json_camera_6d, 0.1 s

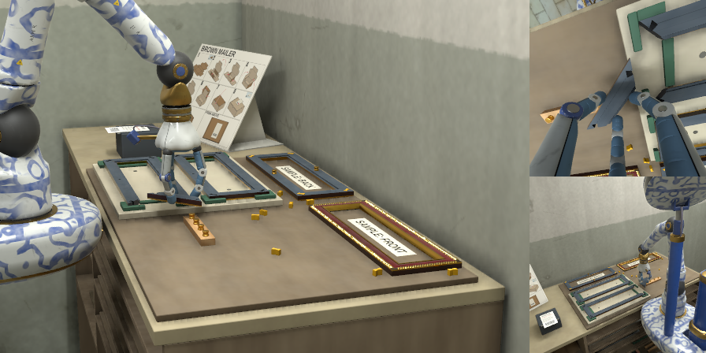R -176 30 1824, 1 97 24, 48 -22 85, 40, tips 0 -28 153, 24 14 152, -24 14 152. Base. Camera 554, 0 -97 -25
{"arm": {"position": [-0.176, 0.030, 1.824], "rotation": [-0.877, -0.103, 0.470, 0.481, -0.215, 0.850], "gripper": 0.040, "thumb": [0.000, -0.028, 0.153], "index": [0.024, 0.014, 0.152], "middle": [-0.024, 0.014, 0.152]}, "base": [0.000, 0.000, 0.000]}

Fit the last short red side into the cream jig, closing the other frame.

{"arm": {"position": [-0.204, 0.022, 1.857], "rotation": [-0.998, -0.007, 0.065, 0.065, -0.249, 0.966], "gripper": 0.025, "thumb": [0.000, -0.019, 0.150], "index": [0.021, 0.008, 0.150], "middle": [-0.022, 0.008, 0.151]}, "base": [0.000, 0.000, 0.000]}
